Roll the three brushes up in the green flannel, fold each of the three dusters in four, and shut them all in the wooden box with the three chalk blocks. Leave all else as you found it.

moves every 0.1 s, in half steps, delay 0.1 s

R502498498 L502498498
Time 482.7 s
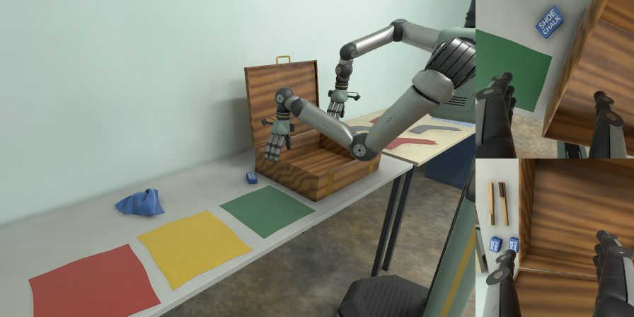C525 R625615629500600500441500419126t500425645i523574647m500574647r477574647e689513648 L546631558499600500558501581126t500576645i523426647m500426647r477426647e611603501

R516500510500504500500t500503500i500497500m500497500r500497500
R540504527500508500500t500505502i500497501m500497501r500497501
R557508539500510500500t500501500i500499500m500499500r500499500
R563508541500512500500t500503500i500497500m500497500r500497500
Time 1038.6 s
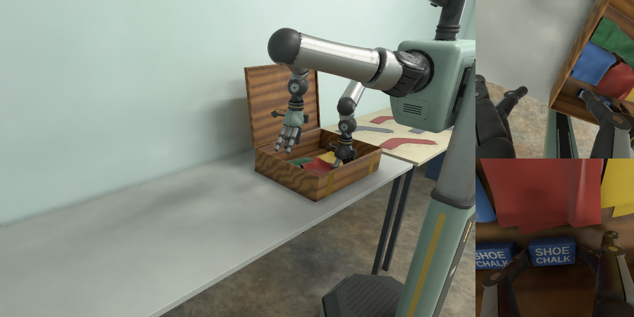C525 R622667578502600497577500564065t500455645i523584643m500537646r477580645e653548627 L556618544500600500550500586090t500555645i523397629m500447647r477398629e534521480

hold
R502498500
hold
Rt500507500i500503498m500490499r500499500
Rt500501500i500501500m500498500r500499500
Rt500499500m500501500r500501500
Rr500501500
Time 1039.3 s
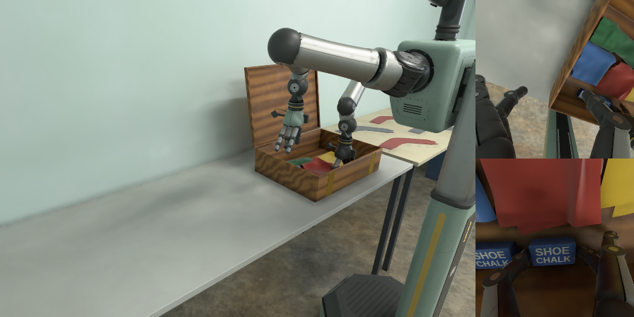C525 R622666578502600497577500564066t500454645i523583644m500538647r477578645e653548627 L556618544500600500550500586090t500555645i523397629m500447647r477398629e534521480

Rt500499500
Rt500499500i500499501m500501500
Rt500496500i500503498m500505500r500504498
Rt500491500i500510493m500512500r500512493
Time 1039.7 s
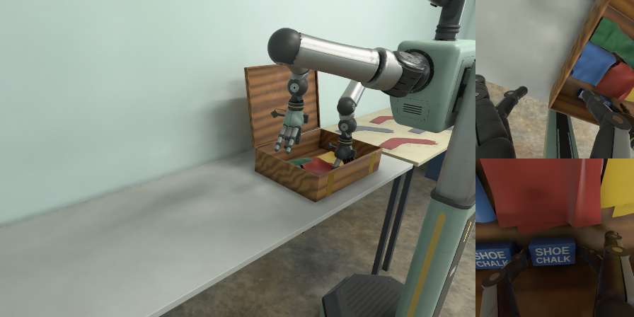C525 R622666578502600497577500564069t500453645i523584643m500540647r477580645e653548627 L556618544500600500550500586090t500555645i523397629m500447647r477398629e534521480

Rt500493500i500511492m500510500r500517489
Rt500496500i500516488m500506500r500515489
Rt500500499r500511492
Rt500502500i500509493r500507494
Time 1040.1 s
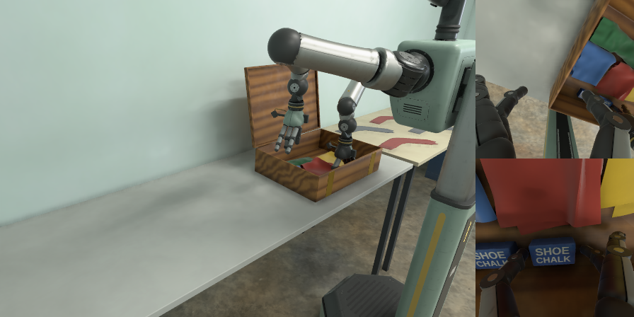C525 R622666578502600497577500564085t500447645i523595636m500550647r477597633e653548627 L556618544500600500550500586090t500555645i523397629m500447647r477398629e534521480

Rr500505496
Ri500504497
Ri500504496r500504496
Ri500504496r500503497
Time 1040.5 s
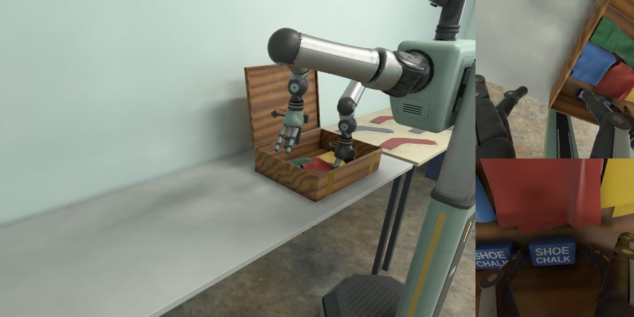C525 R622666578502600497577500564084t500448645i523599632m500550647r477600631e653548627 L556618544500600500550500586090t500555645i523397629m500447647r477398629e534521480

Rr500503497
R502490500r500502498
R502468500
R502450502
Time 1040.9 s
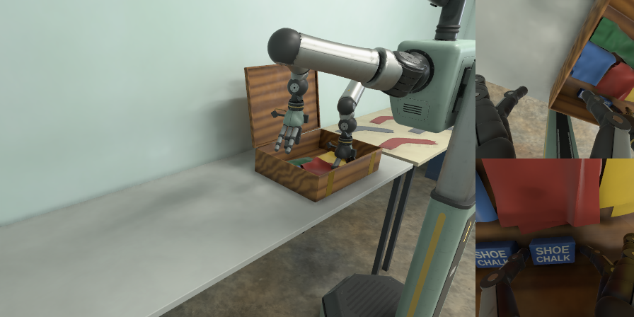C525 R622664578502600497577500564084t500448645i523602629m500550647r477600632e654546628 L556618544500600500550500586090t500555645i523397629m500447647r477398629e534521480

R502444502
R504442504
R504440506
R504438510500504498500t500499500m500501500
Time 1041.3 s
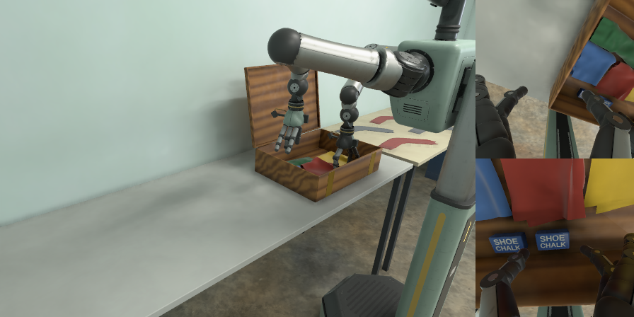C525 R622653578502600497577500564084t500448645i523602629m500550647r477599632e655540629 L556618544500600500550500586090t500555645i523397629m500447647r477398629e534521480

R506436516500508498500
R510438522500508500500m500502500
R514442530500508500500
R517450538500512500500t500499500
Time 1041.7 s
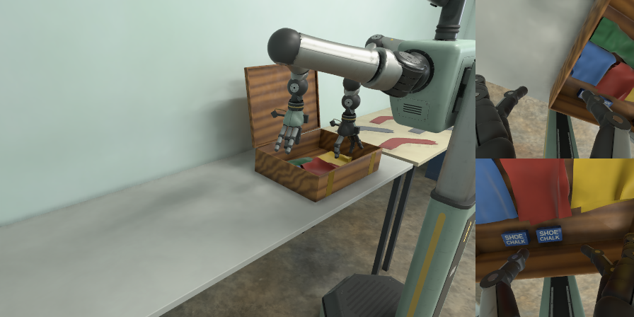C525 R623639582502600497580500560085t500448645i523602629m500551647r477599632e660530632 L556618544500600500550500586090t500555645i523397629m500447647r477398629e534521480

R519462548500520498500
R521474558500526500500e554478525
R523486566500530500500e562484529
R527494572500532500500t500499500m500501500
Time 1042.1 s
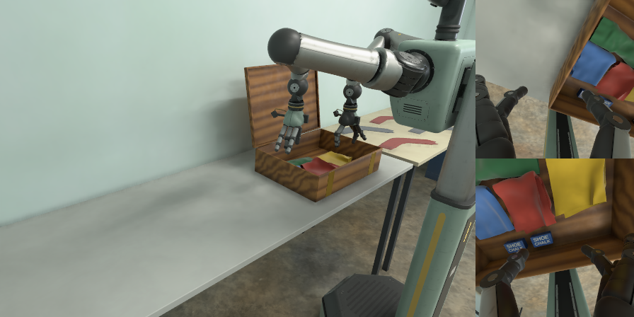C525 R627632594501600497589500546086t500447645i523602629m500551647r477599632e671523638 L556618544500600500550500586090t500555645i523397629m500447647r477398629e534521480

R527496576500534500500
R527496578500532500500
R527498578500532500500
R529500576500532500500t500499500m500501500
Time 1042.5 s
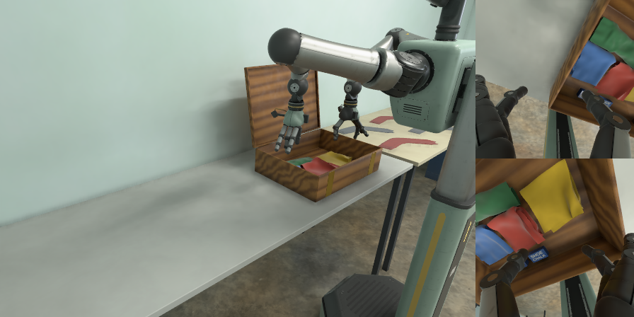C525 R633631612501600496598500520087t500447645i523602629m500552647r477599632e690523645 L556618544500600500550500586090t500555645i523397629m500447647r477398629e534521480

R527498576500532500500
R527498576500532500500
R527498576500532500500e544498505
R527498576502532500500t500499500m500501500
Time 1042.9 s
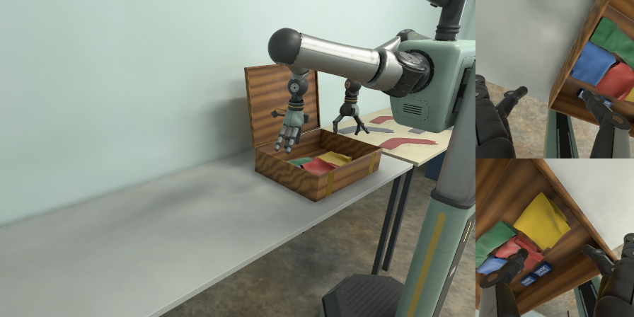C525 R639632629500600496600500496088t500446645i523602629m500552647r477599632e702524647 L556618544500600500550500586090t500555645i523397629m500447647r477398629e534521480

R527496576502532500500
R527498576500532500500
R527498576500532500500
R527498578502532500500t500499500
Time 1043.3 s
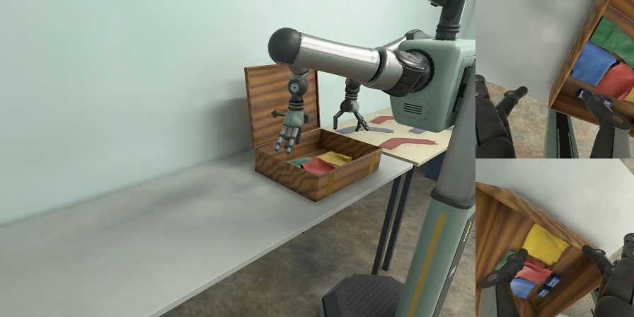C525 R644631644499600496597500474090t500446645i523602629m500553647r477599632e709524647 L556618544500600500550500586090t500555645i523397629m500447647r477398629e534521480

R527498576502532500500
R527498576500532500500
R525498576500532500500
R523500574500532500500t500499500m500501500
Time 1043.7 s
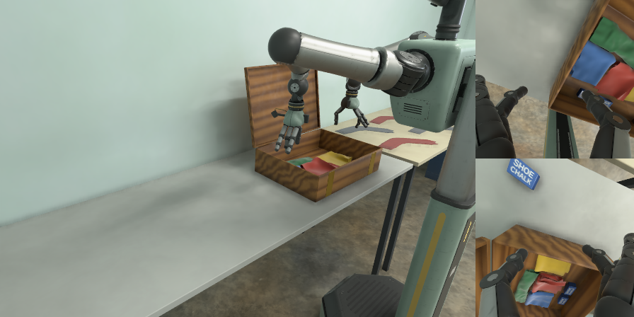C525 R650631663498600496586500449090t500445645i523602629m500553647r477599632e716526648 L556618544500600500550500586090t500555645i523397629m500447647r477398629e534521480

R519504570502532500500e492504500
R513512564502532500500
R507518560502530500500
R501524556500528500500
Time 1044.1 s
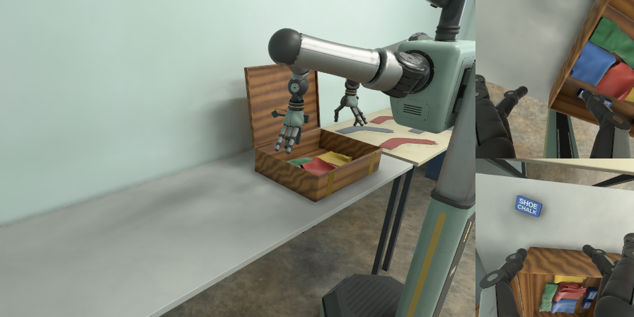C525 R653633676497600497574500432091t500445646i523602629m500554647r477599632e715527648 L556618544500600500550500586090t500555645i523397629m500447647r477398629e534521480

R497530554500526500500
R493532550500526500500
R493534548500528500500
R493534548502528500500
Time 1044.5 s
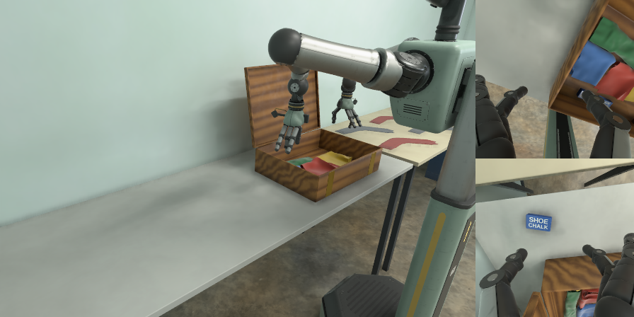C525 R652641689497600497556499417091t500445646i523602629m500554647r477599632e706535648 L556618544500600500550500586090t500555645i523397629m500447647r477398629e534521480

R493534548502528500500
R495528540502522500500
R498514520500512500500
hold
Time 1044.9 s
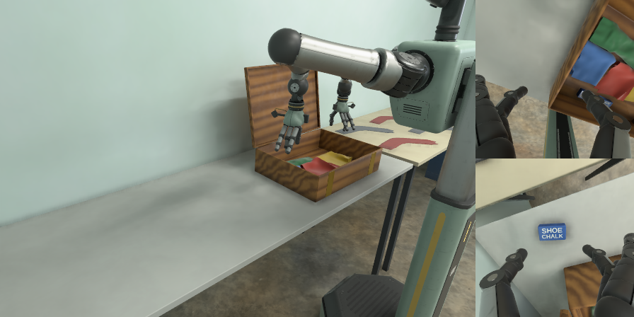C525 R650647697497600498543499410091t500445646i523602629m500554647r477599632e698541648 L556618544500600500550500586090t500555645i523397629m500447647r477398629e534521480

R502498498502500500500
hold
hold
R502498498
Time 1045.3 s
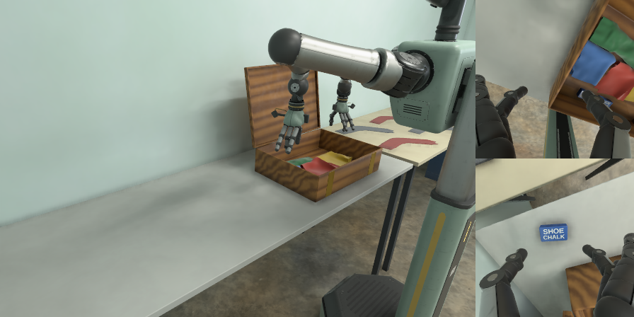C525 R650647698497600498542499409091t500445646i523602629m500554647r477599632e697541648 L556618544500600500550500586090t500555645i523397629m500447647r477398629e534521480

hold
R502498496
hold
hold
R500522498
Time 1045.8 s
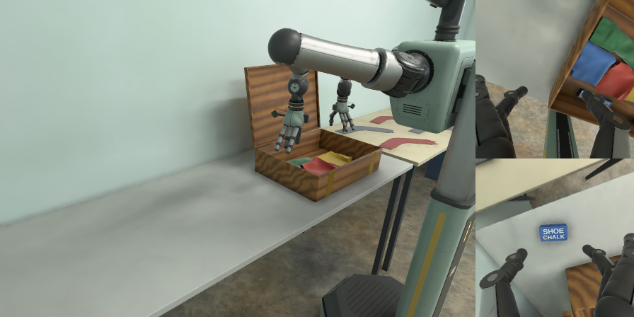C525 R650647697497600498542500409091t500445646i523602629m500554647r477599632e698541648 L556618544500600500550500586090t500555645i523397629m500447647r477398629e534521480

R498544500
R500552500
R500548500500502500500
R502548500
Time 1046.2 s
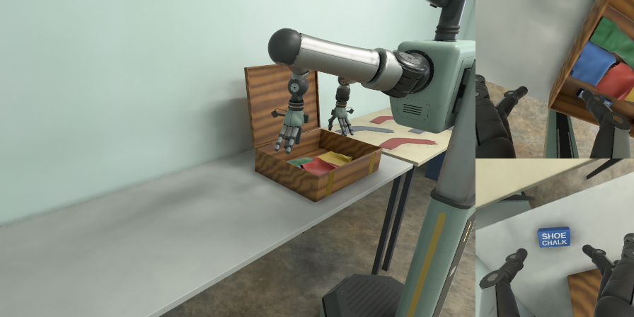C525 R650656698497600498542499409091t500445646i523602629m500554647r477599632e694547647 L556618544500600500550500586090t500555645i523397629m500447647r477398629e534521480

R500544498
R502542498
R500540498
R502526496
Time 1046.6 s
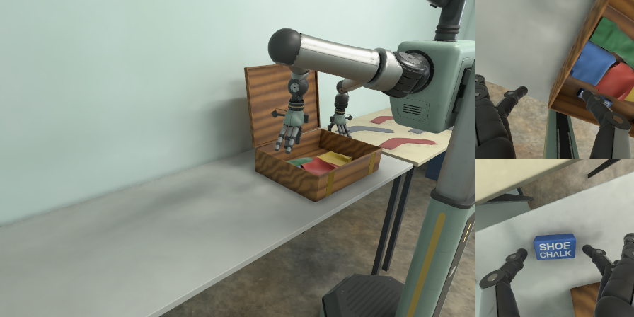C525 R650667698497600497541499409091t500445646i523602629m500554647r477599632e688557644 L556618544500600500550500586090t500555645i523397629m500447647r477398629e534521480

hold
hold
hold
hold
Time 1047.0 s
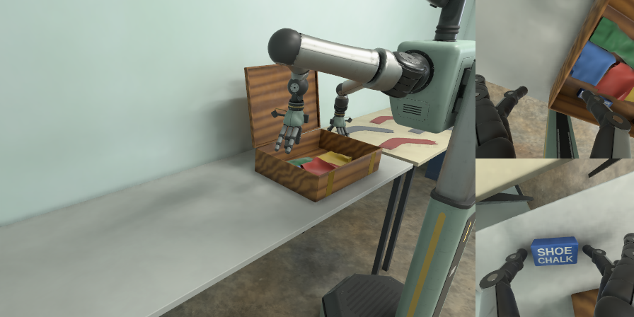C525 R650669698497600498541499409091t500445646i523602629m500554647r477599632e688557644 L556618544500600500550500586090t500555645i523397629m500447647r477398629e534521480

Rt500502500m500499500
Rt500505500m500496500
Rt500509500m500492500
Rt500511500m500489500
Rm500489500
Rm500489500
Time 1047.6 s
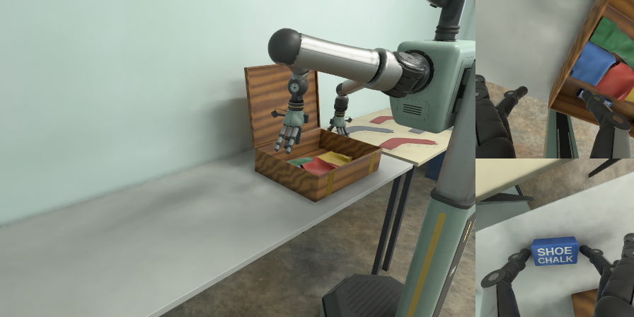C525 R650669698497600498541499409078t500452646i523602629m500547647r477599632e688557644 L556618544500600500550500586090t500555645i523397629m500447647r477398629e534521480

Rt500505500m500495500
Rt500496500m500499500
Rt500498499i500499501m500494499r500502498
Rt500503499i500496504m500487498r500499501
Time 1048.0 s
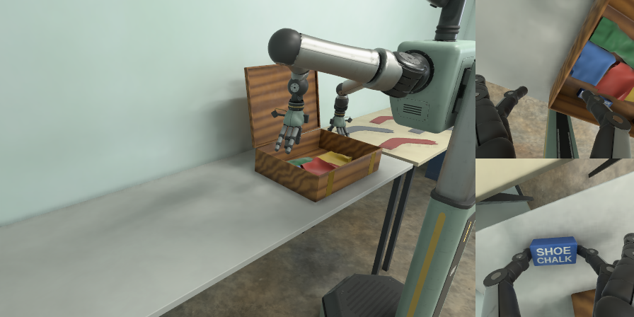C525 R650669698497600498541499409069t500454646i523602629m500540647r477599632e688557644 L556618544500600500550500586090t500555645i523397629m500447647r477398629e534521480

Rt500508499i500494505m500483497r500496503
Ri500494505m500486498r500494505
Rt500513499i500494505m500483497r500493505
Ri500494505r500493505
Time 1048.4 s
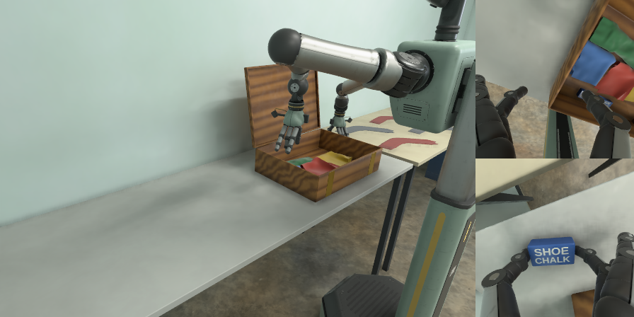C525 R650669698497600498541499409065t500454645i523596635m500536646r477594637e688557644 L556618544500600500550500586090t500555645i523397629m500447647r477398629e534521480

Rt500513499i500493505
Rr500495503
hold
R502494498i500496503m500483497r500496502
R502478498i500495503r500496502
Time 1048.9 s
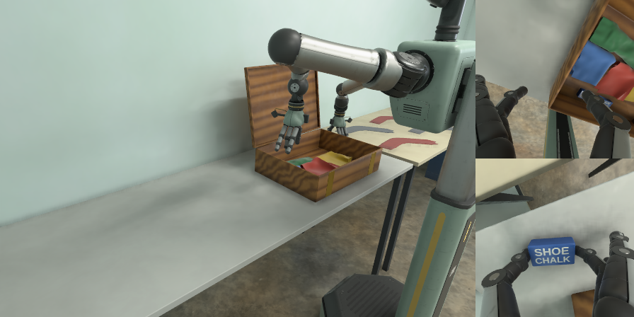C525 R650669698497600498541499409065t500454645i523589640m500537646r477587641e688557644 L556618544500600500550500586090t500555645i523397629m500447647r477398629e534521480

R504460498
R506450496i500500499r500496502
R508448494i500499500r500496502
R508444490500498500500i500498501
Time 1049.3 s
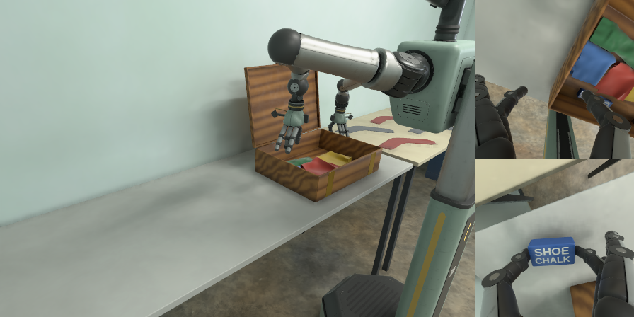C525 R650662698497600498541499409065t500454645i523584642m500537646r477583643e692552646 L556618544500600500550500586090t500555645i523397629m500447647r477398629e534521480

R510444486500496500500i500495503r500497501
R512440482500492500500
R516436478500490500500
R516434474500488500500i500499500r500498501e536452503
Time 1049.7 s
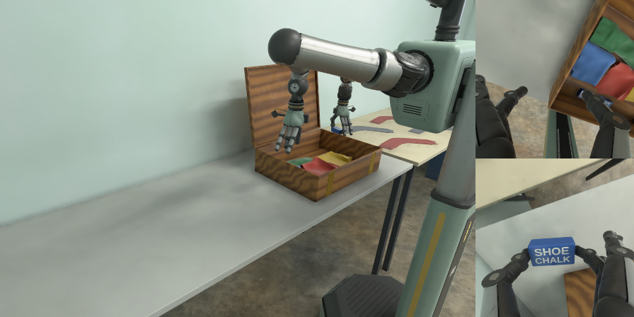C525 R652650696497600498544500410065t500454645i523581644m500537646r477579645e700543648 L556618544500600500550500586090t500555645i523397629m500447647r477398629e534521480

R516434470500488500500e536452501
R514442466500488500500e536458499
R511452460500486500500i500498501
R507464452500478500500
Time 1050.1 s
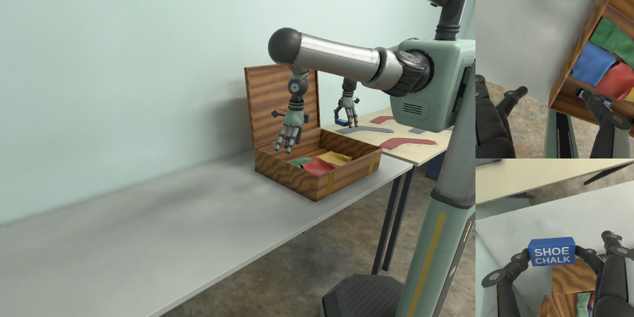C525 R655636689497600499553501415065t500455645i523580644m500537646r477577645e712531648 L556618544500600500550500586090t500555645i523397629m500447647r477398629e534521480

R503476448500470500500
R499488442498466500500
R497494438498464500500
R495496434500466500500
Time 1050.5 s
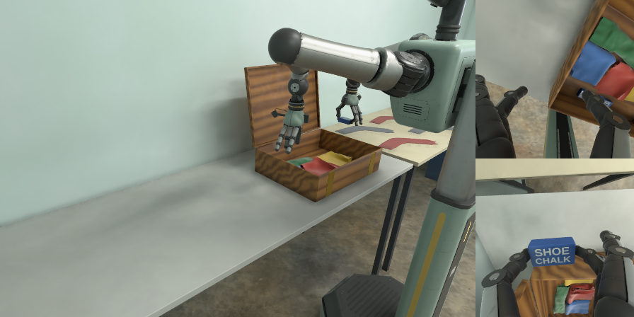C525 R655632679497600498568500427065t500454645i523578645m500537646r477577645e717528648 L556618544500600500550500586090t500555645i523397629m500447647r477398629e534521480

R495496434500466500500
R497496434500466500500
R497498436500466500500
R497498434498466500500
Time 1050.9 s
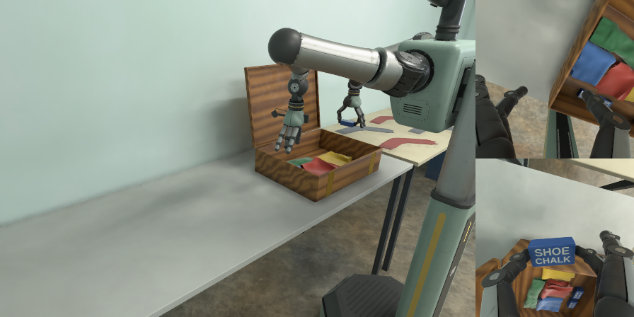C525 R654631663498600498587501450065t500454645i523578645m500537646r477577645e720526647 L556618544500600500550500586090t500555645i523397629m500447647r477398629e534521480

R495498436498466500500
R495498436500466500500e490492500
R497498434500464500500e488490500
R497496434500464500500e486492500
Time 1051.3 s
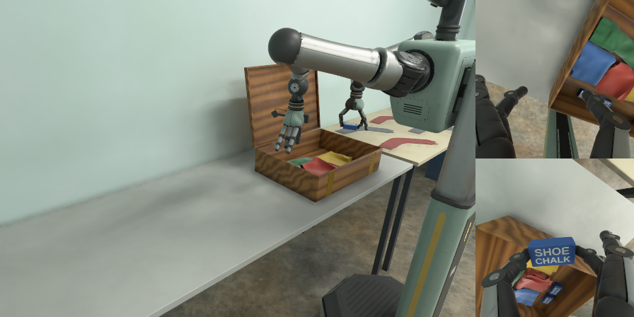C525 R653631650499600497597500474065t500454645i523578645m500537646r477577645e719525647 L556618544500600500550500586090t500555645i523397629m500447647r477398629e534521480

R495496436500466500500e482494500
R495498436500466500500e478494500
R497498436498466500500
R497498436498466500500
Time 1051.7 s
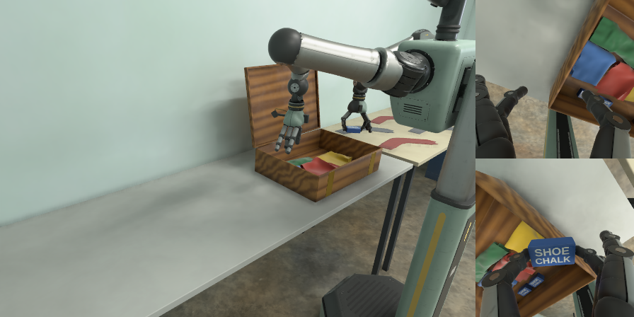C525 R652631636500600497600500500065t500454645i523578645m500537646r477577645e715523647 L556618544500600500550500586090t500555645i523397629m500447647r477398629e534521480

R495500436500466500500
R493504434500466500500
R491506434500468500500
R487510436500470500500
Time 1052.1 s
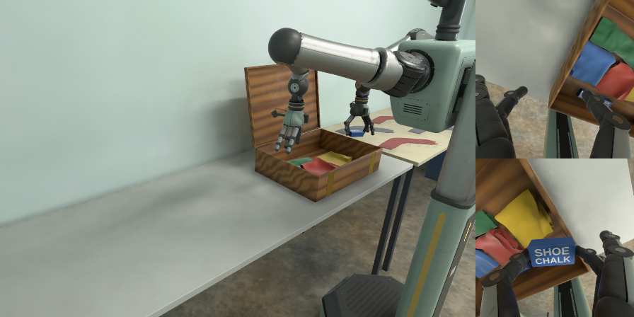C525 R650632622501600497597500526065t500454645i523578645m500537646r477577645e708523647 L556618544500600500550500586090t500555645i523397629m500447647r477398629e534521480

R487514436500472500500
R485516434500472500500e440506497
R485518436500470502500e432506489
R485520438498470500500e438512491
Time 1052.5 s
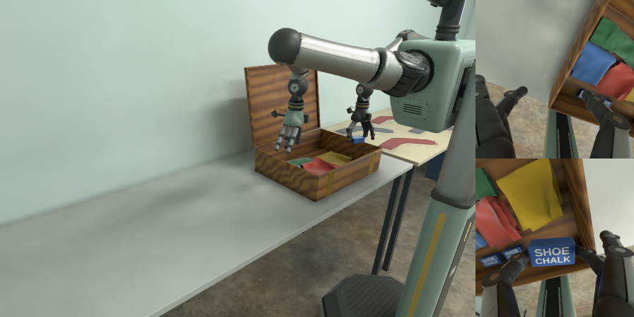C525 R646635608502600497589500546065t500454645i523578645m500537646r477577645e694525646 L556618544500600500550500586090t500555645i523397629m500447647r477398629e534521480

R487522444498472500500
R489526454500478502500
R494532466500486502500
R498538478500492500500
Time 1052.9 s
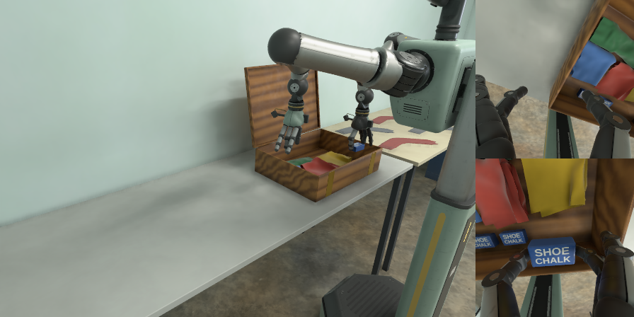C525 R643640598502600497579500561065t500454645i523578645m500537646r477577646e685528644 L556618544500600500550500586090t500555645i523397629m500447647r477398629e534521480

R500542488
R500546494
R500548496
R502548498
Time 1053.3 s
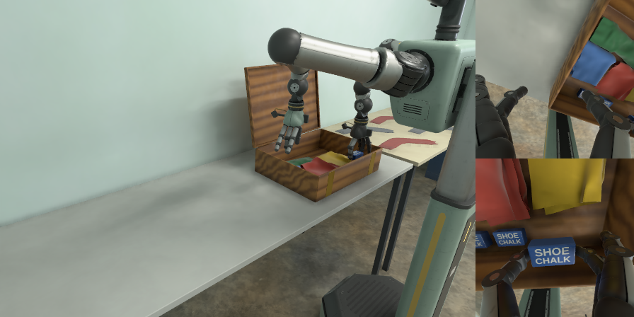C525 R642650595503600497577500564065t500454645i523578645m500537646r477577646e680536643 L556618544500600500550500586090t500555645i523397629m500447647r477398629e534521480

R502548498
R502548498e490534494
R502544498e490528494
R502528498
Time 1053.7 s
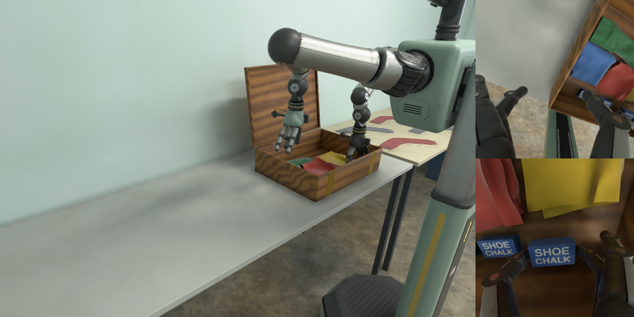C525 R642662595503600497577500564065t500454645i523578645m500537646r477577646e677545642 L556618544500600500550500586090t500555645i523397629m500447647r477398629e534521480

hold
hold
hold
hold
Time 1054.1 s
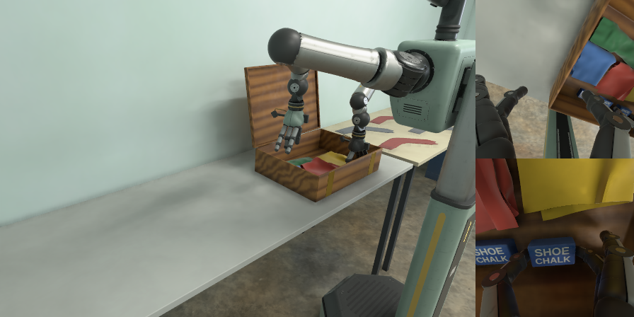C525 R642664594502600497577500564065t500454645i523578645m500537646r477577646e677546642 L556618544500600500550500586090t500555645i523397629m500447647r477398629e534521480

R502502500e508512502
R502506500e512522502
R502506500e512522502
R502504498e508514502
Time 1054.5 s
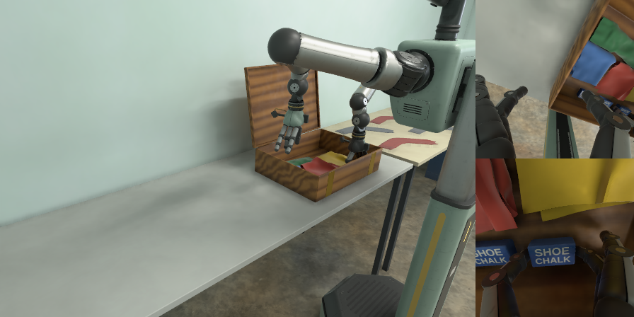C525 R642665594502600497577500564065t500454645i523578645m500537646r477577646e678549642 L556618544500600500550500586090t500555645i523397629m500447647r477398629e534521480

R504504500
R502506498
R502506498
R502506498
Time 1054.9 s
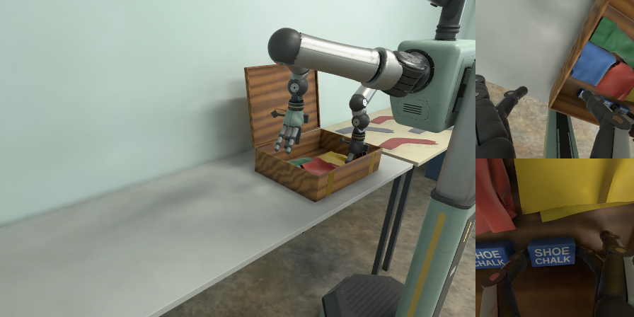C525 R642667594502600497577500564065t500454645i523578645m500537646r477577646e679551642 L556618544500600500550500586090t500555645i523397629m500447647r477398629e534521480

R502506500
R502498500
hold
hold
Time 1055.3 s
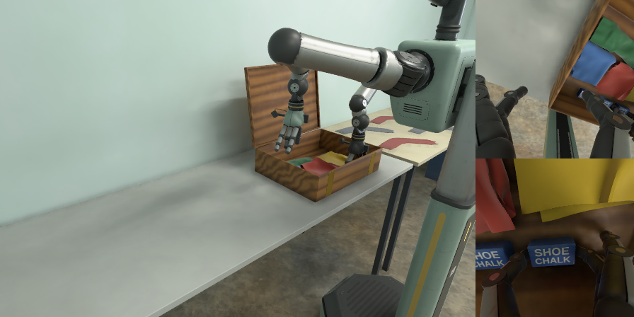C525 R642667594503600498577500564065t500454645i523578645m500537646r477577646e679551642 L556618544500600500550500586090t500555645i523397629m500447647r477398629e534521480

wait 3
Rt500509500m500487498
Rt500503500m500495500
Rt500499500m500501500
hold
Rt500499500m500501500
Rm500501500
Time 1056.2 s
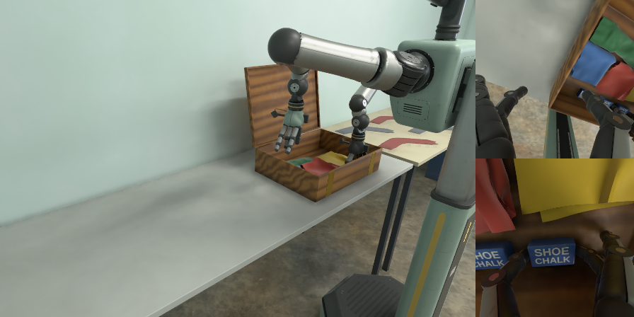C525 R642667594502600498577500564068t500453645i523578645m500538646r477577646e679551642 L556618544500600500550500586090t500555645i523397629m500447647r477398629e534521480

Rt500498501m500502500
Rm500502500
Rt500498500
Rt500496500i500511494m500504500r500512494
Rt500494499i500517490m500507500r500514492
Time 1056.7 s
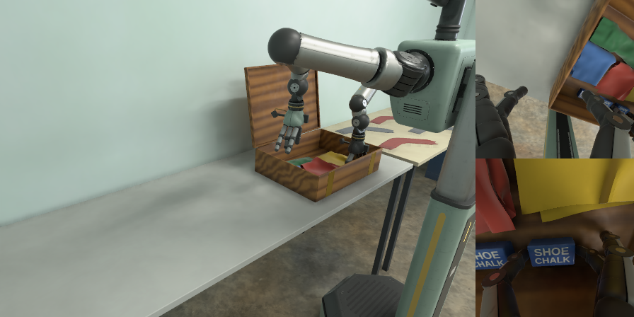C525 R642667594502600497577500564072t500450646i523578645m500540646r477577645e679551642 L556618544500600500550500586090t500555645i523397629m500447647r477398629e534521480

Ri500517489m500509500r500517489
Ri500513491r500513491
R502496500t500498500i500510492r500511492
R502476500t500500501
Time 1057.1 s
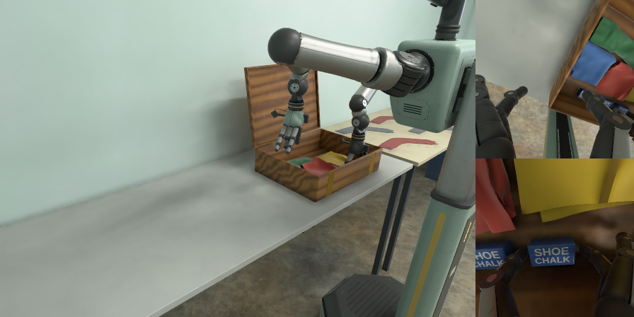C525 R642667594502600497577500564086t500445645i523597634m500549646r477596634e679551642 L556618544500600500550500586090t500555645i523397629m500447647r477398629e534521480

R502454500t500502500r500505496
R502444500t500503500i500502498
R502442502t500503499
R502440504t500503499r500501499
